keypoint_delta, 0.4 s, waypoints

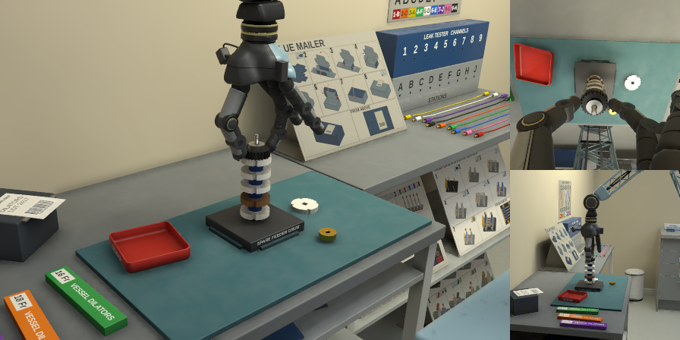R 9 328 922, 0 100 0, 77 0 64, 48, tips 0 -37 176, 30 125 156, 0 34 178, -30 123 158. Camera 505, 1 38 92, 100 -2 0

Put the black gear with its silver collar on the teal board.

R501495500514500512484500487t500513497i500493506m500480494r500495504
